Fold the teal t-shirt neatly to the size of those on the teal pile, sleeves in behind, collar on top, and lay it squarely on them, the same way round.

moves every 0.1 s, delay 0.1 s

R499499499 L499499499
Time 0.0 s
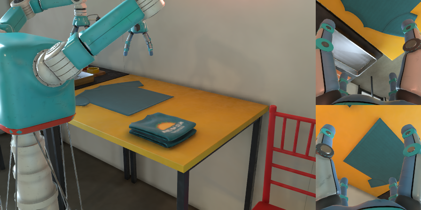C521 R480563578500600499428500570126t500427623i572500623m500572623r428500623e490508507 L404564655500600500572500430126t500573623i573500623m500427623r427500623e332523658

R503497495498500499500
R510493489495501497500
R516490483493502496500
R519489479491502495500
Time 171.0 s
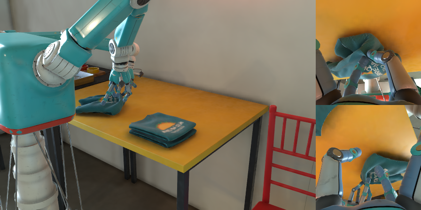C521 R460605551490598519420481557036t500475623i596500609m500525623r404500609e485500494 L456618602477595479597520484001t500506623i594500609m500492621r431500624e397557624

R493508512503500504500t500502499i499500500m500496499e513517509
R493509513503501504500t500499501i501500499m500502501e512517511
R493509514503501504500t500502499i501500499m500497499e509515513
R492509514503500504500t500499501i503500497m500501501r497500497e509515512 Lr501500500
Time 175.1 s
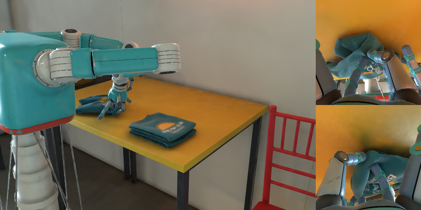C521 R452628571478593529424465555018t500484622i594500610m500515622r407500612e506554501 L456618602477595479597520484001t500506623i594500609m500492621r449500624e397557624

R497500500t500499501i502500498e500509500
Re500508499
R499499500r494500495 Lr501500499
hold
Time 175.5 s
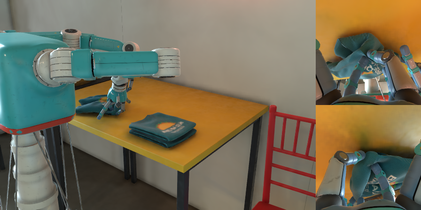C521 R451628571478593529424465555020t500483623i596500608m500516623r407500612e506557501 L456618602477595479597520484001t500506623i594500609m500492621r451500624e397557624

Rr497500497
Rt500504500i501500499m500497500r498500499
Rr505500504
Rt500504500m500497499r505500504
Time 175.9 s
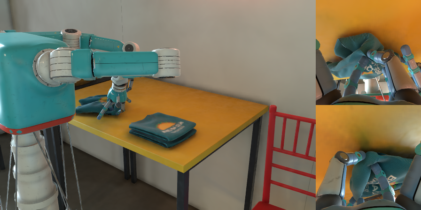C521 R451628571478593529424465555017t500485623i596500608m500515623r405500610e506557501 L456618602477595479597520484001t500506623i594500609m500492621r452500623e397557624

Rt500504500m500496499r505500504
Rt500504500m500496499r505500504
Rt500505499m500496499r505500504
Rt500506498m500496498r505500504
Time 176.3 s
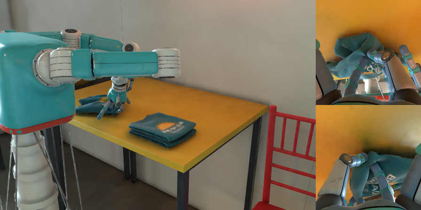C521 R451628571478593529424465555009t500490624i597500607m500512622r411500615e506557501 L456618602477595479597520484001t500506623i594500609m500492621r452500623e397557624

Rt500506498m500496498r505500503
Rm500496499r502500501
Rr501500501
Rm500496499r503500502
Rm500495498
